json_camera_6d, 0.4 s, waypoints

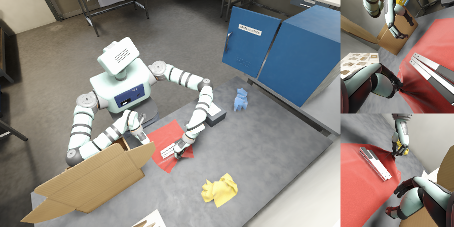R -132 175 951, -1 52 85, 61 68 -41, 34, tips 13 16 104, 18 63 105, 3 63 105. L 54 221 915, 13 69 71, 84 -45 29, 0, tips 6 -44 99, 15 -43 103, 2 -47 105. Base. Camera 925, -7 -60 -79
{"right": {"position": [-0.132, 0.175, 0.951], "rotation": [0.795, -0.514, 0.322, 0.606, 0.682, -0.409], "gripper": 0.034, "thumb": [0.013, 0.016, 0.104], "index": [0.018, 0.063, 0.105], "middle": [0.003, 0.063, 0.105]}, "left": {"position": [0.054, 0.221, 0.915], "rotation": [-0.525, -0.562, 0.639, 0.842, -0.453, 0.293], "gripper": 0.000, "thumb": [0.006, -0.044, 0.099], "index": [0.015, -0.043, 0.103], "middle": [0.002, -0.047, 0.105]}, "base": [0.000, 0.000, 0.000]}

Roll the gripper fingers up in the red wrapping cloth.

{"right": {"position": [-0.132, 0.175, 0.951], "rotation": [0.793, -0.519, 0.319, 0.609, 0.678, -0.412], "gripper": 0.034, "thumb": [0.013, 0.016, 0.104], "index": [0.018, 0.062, 0.106], "middle": [0.003, 0.062, 0.104]}, "left": {"position": [0.043, 0.202, 0.915], "rotation": [-0.513, -0.514, 0.687, 0.842, -0.457, 0.286], "gripper": 0.000, "thumb": [0.015, -0.060, 0.090], "index": [0.017, -0.031, 0.097], "middle": [0.004, -0.038, 0.100]}, "base": [0.000, 0.000, 0.000]}
